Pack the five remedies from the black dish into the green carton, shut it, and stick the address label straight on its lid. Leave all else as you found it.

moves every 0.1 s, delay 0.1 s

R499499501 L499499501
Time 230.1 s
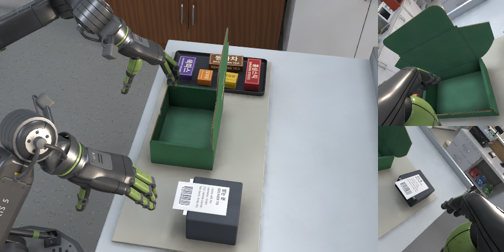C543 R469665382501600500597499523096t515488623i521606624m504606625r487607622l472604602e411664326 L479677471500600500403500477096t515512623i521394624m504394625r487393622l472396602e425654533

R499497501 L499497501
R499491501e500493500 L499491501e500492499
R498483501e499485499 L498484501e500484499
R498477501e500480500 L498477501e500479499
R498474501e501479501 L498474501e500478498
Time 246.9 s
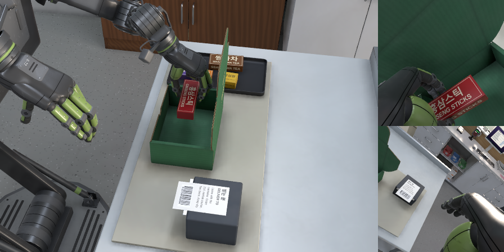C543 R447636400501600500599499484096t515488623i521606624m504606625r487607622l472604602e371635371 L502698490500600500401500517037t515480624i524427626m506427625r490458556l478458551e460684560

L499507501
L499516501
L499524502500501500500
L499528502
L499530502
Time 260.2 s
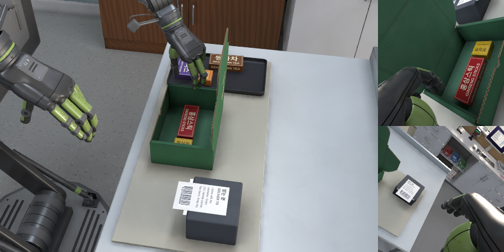C543 R447636400501600500599499484096t515488623i521606624m504606625r487607622l472604602e371635371 L501700512507600502434503575066t515494624i524413626m507412626r490460566l479461560e454675594

L513502541502519499500
L517504540502519499500
L520505539501519498500
L523505537501519498500
L525505536502519498500
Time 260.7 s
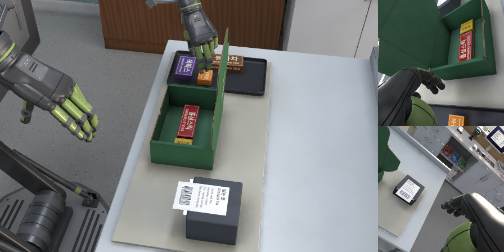C543 R447636400501600500599499484096t515488623i521606624m504606625r487607622l472604602e371635371 L510702533510600501464503593066t515494624i524413626m507412626r490460566l479461560e447672606

L527506534502520498500
L529507533501520498500
L529507532501519498500
L527506531502517498500
L521504525502514499500
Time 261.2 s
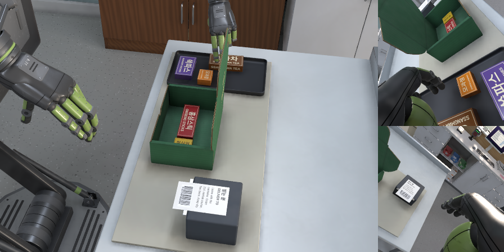C543 R447636400501600500599499484096t515488623i521606624m504606625r487607622l472604602e371635371 L526706551513599499500502600066t515494624i524413626m507412626r490460566l479461560e452671600

L514503517501510499500
L506502509501505499500
L501500504
hold
hold
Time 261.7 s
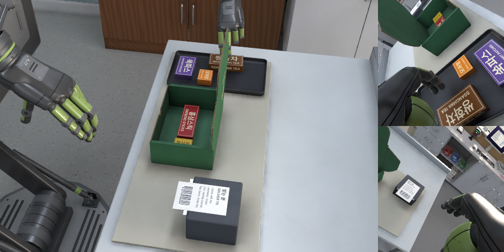C543 R447636400501600500599499484096t515488623i521606624m504606625r487607622l472604602e371635371 L531707557513599498512500599066t515494624i524413626m507412626r490460566l479461560e458666592

L499509500
L499519499500501500500
L499524498
L499522498500501500500
L498514494
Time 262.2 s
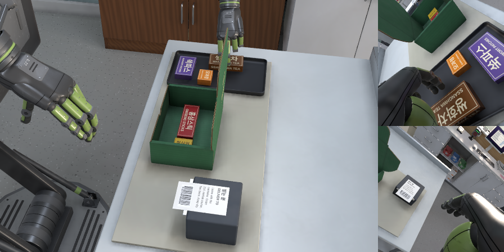C543 R447636400501600500599499484096t515488623i521606624m504606625r487607622l472604602e371635371 L531716557513599498513500599066t515494624i524413626m507412626r490460566l479461560e458669590

L497505490
L497503491
L498505495
L499504498
hold
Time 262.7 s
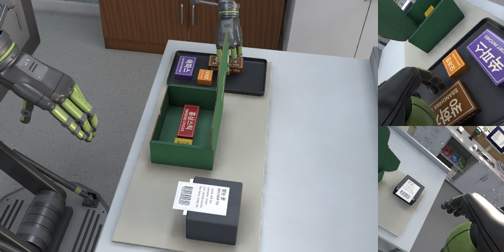C543 R447636400501600500599499484096t515488623i521606624m504606625r487607622l472604602e371635371 L530720553513599498513500599067t515494624i524413626m507412626r490460566l479461560e458672589

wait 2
Lt500495500i500504500m500505500
hold
Lt500495500i500504500m500505500
Lt500495500i500504500m500505500
Li500505500m500505500
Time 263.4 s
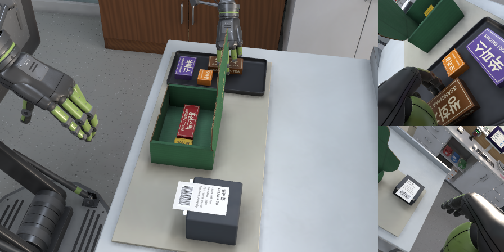C543 R447636400501600500599499484096t515488623i521606624m504606625r487607622l472604602e371635371 L530720553513599498513500599058t515490624i524417626m507417626r490460566l479461560e458672589

Lt500496500i500505500m500505500
Lt500501500i500501500m500500499
Lt500496500i499501500m500502499r500500499l500500499
Lt500490499i499503499m500504499r500500497l500500498
Lt501488499i499504499m500505499l501500497
L499493500i500505499m500506499r500500497
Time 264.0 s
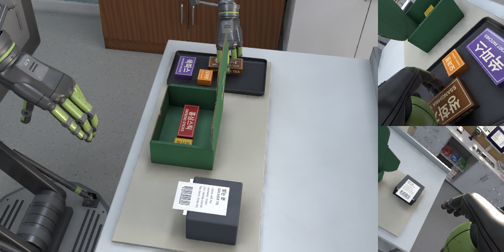C543 R447636400501600500599499484096t515488623i521606624m504606625r487607622l472604602e371635371 L530720553513599498513500599052t515487624i524420626m507421625r490460565l479461559e458672589

L499483500i500506500r500500497l501499497e501490504
L496474496500496499500t500490499r500500497
L490470489500491499500r500500497l500500498
L484473482500486500500r500500497l500500498
L482480479500483500500
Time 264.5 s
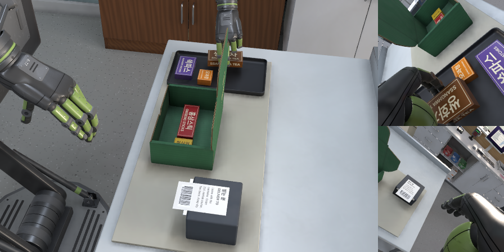C543 R447636400501600500599499484096t515488623i521606624m504606625r487607622l472604602e371635371 L529711550514599499507500600050t515487624i524421626m507421625r490460561l479461555e456670594

L481485477499482500500r500499497l500499498
L481487476499482500500
L481487476499482500500
L481488476499482500500
L483489476499482500500r500499499l500499499
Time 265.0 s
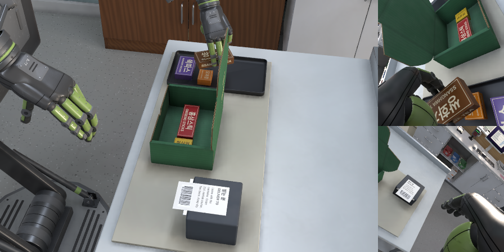C543 R447636400501600500599499484096t515488623i521606624m504606625r487607622l472604602e371635371 L519702538514599504474500597050t515487624i524421626m507421625r490459557l479460552e450671603

L484490476500482501500
L485491475500482501500
L486492474500481500500i500505499r499498499l500499500
L487493473499481500500
L488494473499482500500
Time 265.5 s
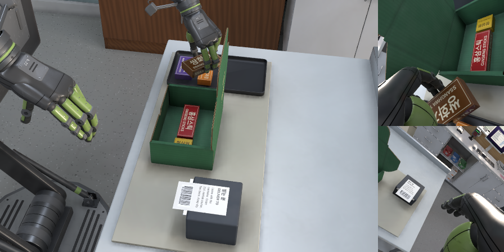C543 R447636400501600500599499484096t515488623i521606624m504606625r487607622l472604602e371635371 L511698524511599508443500582050t515487624i524421626m507421625r490458556l478458551e452670601

L489496473500482500500
L490497472500482500500
L491498471500482500500e515499469
L492499471500481500500e515498466
L494500471500481500500
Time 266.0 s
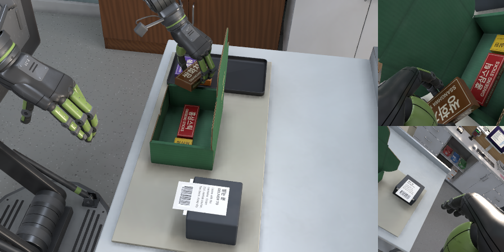C543 R447636400501600500599499484096t515488623i521606624m504606625r487607622l472604602e371635371 L505697509508599511419500559050t515487624i524421625m507421625r490457556l478458551e459671588

L494501470500482500500
L495501470500483500500
L495502472500483500500
L496501476500485499500
L496501482500489499500
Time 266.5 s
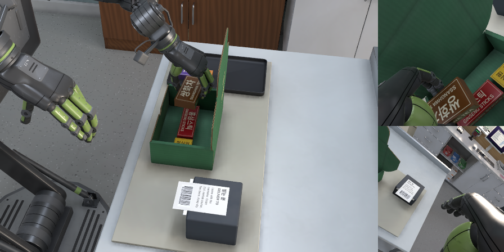C543 R447636400501600500599499484096t515488623i521606624m504606625r487607622l472604602e371635371 L503698492503599514404499528050t515487624i524421625m507421625r490457556l478458551e465671566

L497500490500493500500
hold
hold
hold
hold
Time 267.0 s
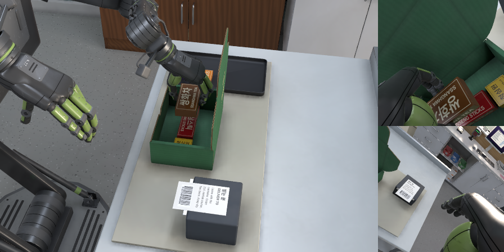C543 R447636400501600500599499484096t515488623i521606624m504606625r487607622l472604602e371635371 L502698487502599514401500516050t515487624i524421625m507421625r490457556l478458551e465671558

L499508501
L499518502
L499526504
L499529504
L499527503e496510504
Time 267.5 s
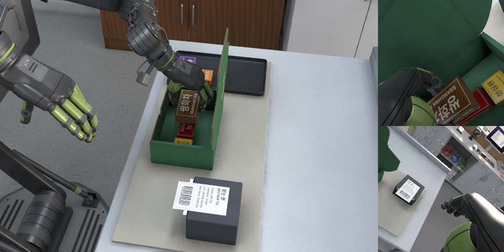C543 R447636400501600500599499484096t515488623i521606624m504606625r487607622l472604602e371635371 L502705487502599514401500517050t515487624i524421625m507421625r490457556l478458551e464675559

L499520502
L499510501t501489499
L499503501
hold
hold
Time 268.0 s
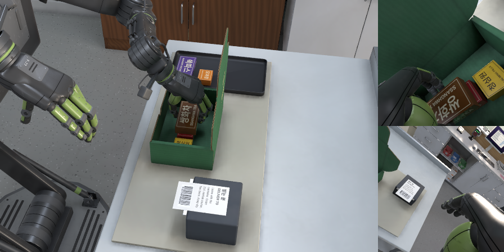C543 R447636400501600500599499484096t515488623i521606624m504606625r487607622l472604602e371635371 L502715488502599514401500517050t515486624i524421625m507421625r490457556l478458551e462679561

Lt501492499i499503500m499504500
Lt500497500i500501500m500501500
Lt500501500i500499500m500499500
Lt500503500i500497500m500497500
Lt500505500i500495500m500495500
Lt500505500i500495500m500495500r500502504l501502503
Lt500502500r500501503l500501503
Lr500502506l500501504
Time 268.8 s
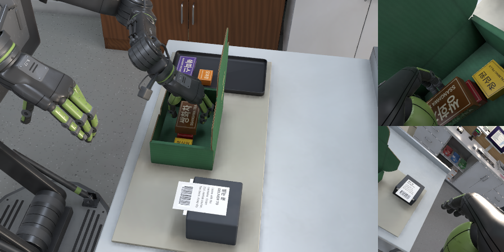C543 R447636400501600500599499484096t515488623i521606624m504606625r487607622l472604602e371635371 L502715488502599514401500517062t515492624i524415625m507416625r490458558l478459553e462679561

Lr500501504
Lr500500504l501502504
L499496501r500500502
L499488501r500500502l501501503
L499478502r500500502
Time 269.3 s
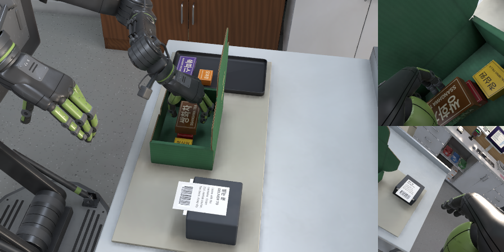C543 R447636400501600500599499484096t515488623i521606624m504606625r487607622l472604602e371635371 L502714488502599514401500517062t515492624i524415625m507415625r490459564l478461558e462679561

L499469510499499500500r500500502
L499465521r500501501
L499475537498500500500
L498489549497501501500
L498498554496500501500e487501553
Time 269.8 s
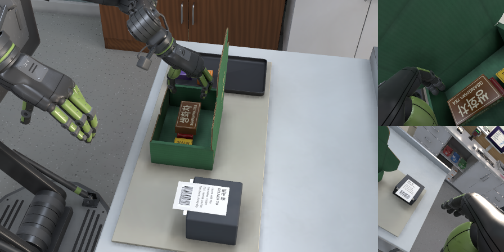C543 R447637400501600500599499484096t515488623i521606624m504606625r487607622l472604602e371635371 L501700499502599512401500516062t515492624i524415625m507415625r490460566l479461559e464674568

L498501554497500501500
L498503554497500501500
L498506553497500501500
L498508552497500501500
L499509552497500501500
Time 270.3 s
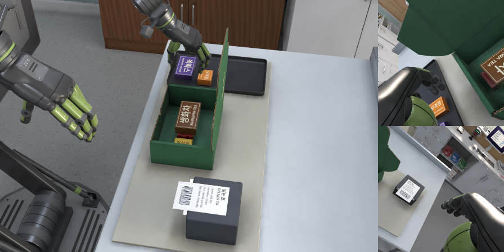C543 R447636400501600500599499484096t515488623i521606624m504606625r487607622l472604602e371635371 L501702528501600505401500516062t515492624i524415625m507415625r490460566l479461559e453675597

L499510551497500500500
L499511547497500500500e466488538
L499510537
L499506526499500501500
L500503513499500500500
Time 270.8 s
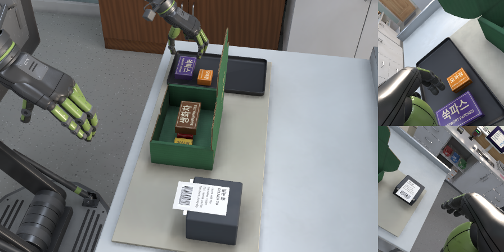C543 R447636400501600500599499484096t515488623i521606624m504606625r487607622l472604602e371635371 L500708551500600501401500517062t515492624i524415625m507415625r490460566l479461559e435671618

hold
hold
L499498500
L499500500
L499507500
L499514500500501500500
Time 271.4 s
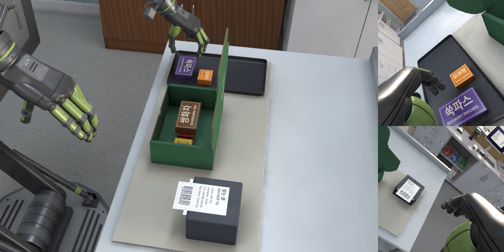C543 R447636400501600500599499484096t515488623i521606624m504606625r487607622l472604602e371635371 L500709553500600500401500517062t515492624i524415625m507415625r490460566l479461559e432670620

L500519500
L501520500
L502516499
L504510499
L503508500
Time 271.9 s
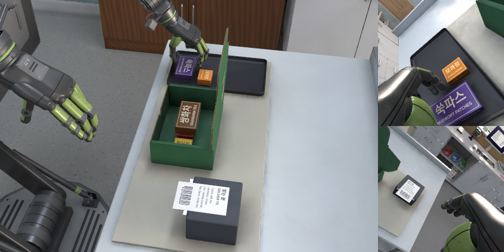C543 R447636400501600500599499484096t515488623i521606624m504606625r487607622l472604602e371635371 L501718553500600500402500518062t515492624i524415625m507415625r490460566l479461559e432673620

L501507500
L500504500
hold
hold
Lt500495500i500506500m500505500
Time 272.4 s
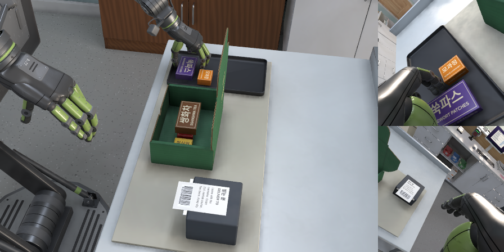C543 R447636400501600500599499484096t515488623i521606624m504606625r487607622l472604602e371635371 L502721552500600500402500517063t515492624i524415625m507415625r490460566l479461559e432675619

hold
Lt500495500i500505500m500505500
Lt500496500i500505500m500505500
Lt500496500i500505500m500505500
Lt500501500i500505500m500502500
